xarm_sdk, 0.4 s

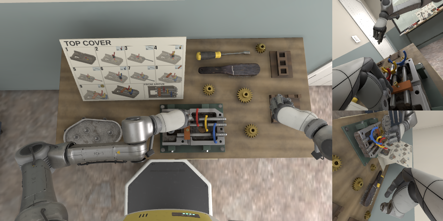R 458 -392 195, 72 -17 -68, 21 98 -3, 6, tips 16 35 134, 17 67 136, 7 47 80, -11 44 71. L 394 -68 90, 7 -33 -94, -31 89 -33, 0, tips 22 -47 87, 19 -49 134, 6 -47 80, -11 -43 72. Base. Camera 273 -6 1051, 18 1 -98, -1 -100 -1
right.set_servo_cartesian([458.4, -391.9, 195.0, -177.9, 47.2, 169.6])
right.set_gripper_position(52)
right.move_thumb(15.9, 34.7, 134.5)
right.move_index(16.7, 67.0, 135.8)
right.move_middle(6.5, 47.3, 80.3)
right.move_ring(-10.9, 43.6, 71.0)
left.set_servo_cartesian([394.5, -67.8, 89.7, -160.4, -2.0, -161.8])
left.set_gripper_position(0)
left.move_thumb(22.4, -47.3, 86.8)
left.move_index(19.1, -49.3, 133.6)
left.move_middle(6.5, -47.1, 80.0)
left.move_ring(-11.1, -43.2, 71.5)
base.move(0.0, 0.0, 0.0)

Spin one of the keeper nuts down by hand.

right.set_servo_cartesian([458.4, -392.3, 194.8, -177.9, 47.2, 169.6])
right.set_gripper_position(54)
right.move_thumb(15.9, 34.5, 134.4)
right.move_index(16.1, 67.2, 135.8)
right.move_middle(6.5, 47.4, 80.4)
right.move_ring(-10.9, 43.7, 70.7)
left.set_servo_cartesian([414.6, -67.1, 90.3, -160.5, -2.0, -161.8])
left.move_thumb(22.4, -47.9, 87.4)
left.move_index(18.9, -50.6, 134.7)
left.move_middle(6.5, -47.2, 80.3)
left.move_ring(-11.1, -43.2, 71.4)
base.move(-0.1, 0.1, 0.0)
